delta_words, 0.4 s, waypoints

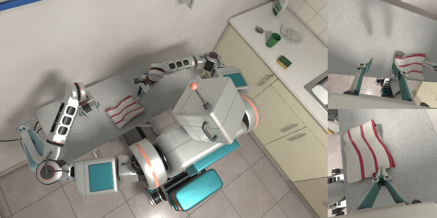R 33 1239 624, -38 90 -23, -52 0 86, 0. L -208 1139 471, 12 99 7, 83 -14 55, 69. Camera 2141, 15 90 41, 99 -17 0

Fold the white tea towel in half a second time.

R left 5 down 6 away 4 tipaway 0 open 1 L right 0
